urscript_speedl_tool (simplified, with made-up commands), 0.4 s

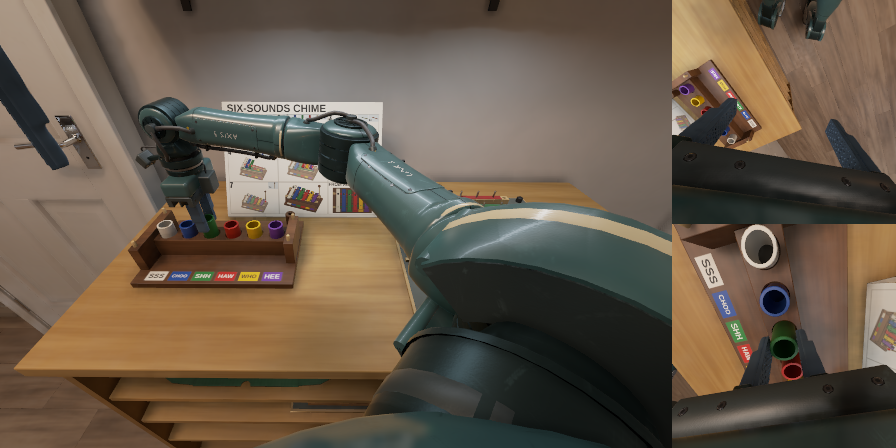R -276 344 445, 0 100 1, 1 -1 100, 30. L -240 72 130, 0 100 0, -67 0 -75, 110. Base. Head -48 38. Camera 441, 0 62 78, 100 0 0

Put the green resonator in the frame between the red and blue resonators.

right: speedl(in_tool([0.000, -0.001, 0.035, 0.00, 0.00, 0.00]), a=5)
right: rq_move(199)
left: speedl(in_tool([0.000, 0.000, 0.000, 0.00, 0.00, 0.00]), a=5)
left: rq_move(0)
set_base([0.000, 0.000, 0.000])
set_head([0.00, 0.00])
